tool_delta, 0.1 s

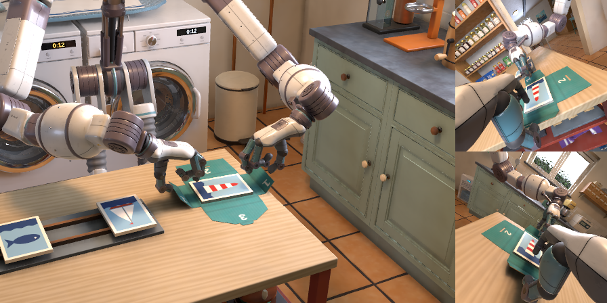R -82 896 1482, 20 98 9, 89 -22 40, 35, tips 23 20 140, 23 96 141, 8 54 93. L 122 895 1563, -19 98 -11, 83 22 51, 35, tips 23 -19 140, 23 -96 141, 8 -54 93. Base. Camera 937, 2 47 88, 100 -4 0

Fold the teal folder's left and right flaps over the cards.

R500494514494500500500t500500500i500500500m500500500 L500506514506500500500t500500500i500500500m500500501 B500500500
